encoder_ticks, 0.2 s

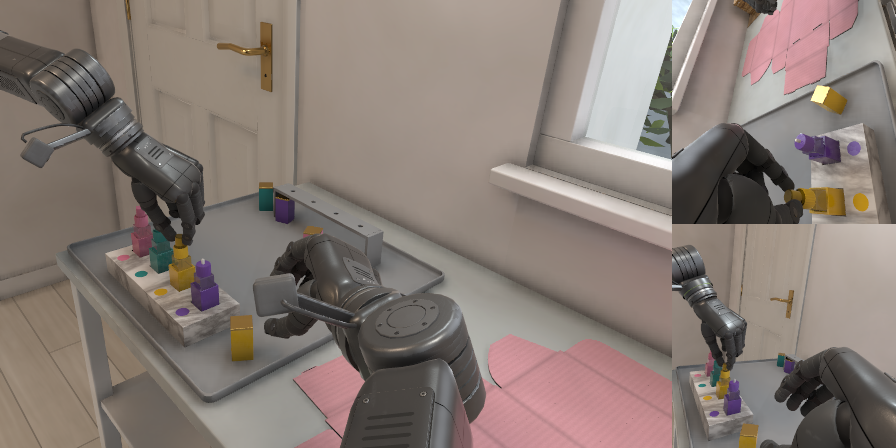R joints 57 78 -54 114 148 -38 -40, 431 -185 158, -9 71 -70, 66 57 50, 36, tips 15 21 124, 21 72 125, 4 72 125, -12 73 122, -28 75 109. L joints 104 45 -93 125 66 -59 23, 456 74 116, 22 12 -97, -50 87 0, 1, tips 16 -35 124, 16 -59 126, 7 -43 68, -10 -42 60, -22 -41 54. Torso joints 184. Base. Camera 149 -551 472, 62 65 -44, 74 -68 5
2698,2934,1437,3350,3726,1612,1589,36,15,21,124,21,72,125,4,72,125,-12,73,122,-28,75,109,3235,2565,991,3473,2800,1382,2308,1,16,-35,124,16,-59,126,7,-43,68,-10,-42,60,-22,-41,54,184,0,0,2048

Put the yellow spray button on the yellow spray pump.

2698,2934,1437,3349,3726,1612,1589,37,15,21,125,21,72,126,4,72,125,-12,73,122,-27,75,109,3232,2565,990,3472,2796,1384,2309,0,16,-41,123,17,-53,124,7,-44,67,-10,-42,60,-21,-40,54,184,0,0,2048
